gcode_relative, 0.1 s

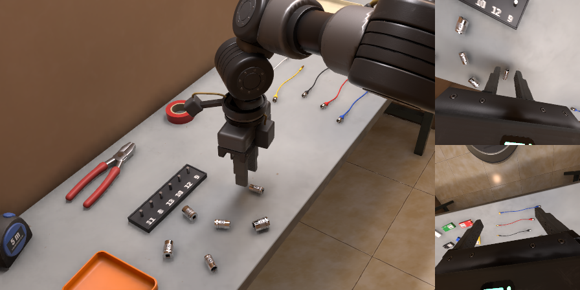R 498 32 942, 0 0 -100, 0 100 0, 110. L 599 404 842, 0 0 -100, 18 -98 0, 30. Camera 245 907 1429, 48 -59 -65, -80 -59 -6

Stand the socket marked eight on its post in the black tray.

G4 P0
